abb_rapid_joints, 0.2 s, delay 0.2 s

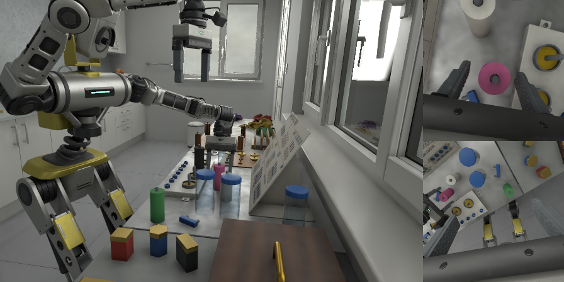R joints 136 -2 -127 48 -33 100 -141, 491 -29 400, 0 0 -100, 0 -100 0, 110. L joints 54 58 -58 105 85 -73 -31, 456 210 73, 15 -40 -91, -94 -34 0, 68. Torso joints 325. Base. Camera 895 -660 420, -46 85 -24, 87 49 3
T_ROB_R: MoveAbsJ [136.1,-1.9,-126.5,47.7,-33.3,99.5,-141.3], vmax, fine, tool0;
T_ROB_R: g_MoveTo 110.0;
T_ROB_L: MoveAbsJ [53.8,58.0,-58.3,104.7,84.8,-72.6,-30.9], vmax, fine, tool0;
T_ROB_L: g_MoveTo 68.1;
Set_torso [325.0];
Set_base [0.0,0.0,0.0];

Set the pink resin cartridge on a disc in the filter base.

T_ROB_L: MoveAbsJ [53.7,58.0,-58.3,104.6,84.7,-72.6,-30.9], vmax, fine, tool0;
T_ROB_L: g_MoveTo 28.1;
Set_base [-0.1,0.0,0.0];
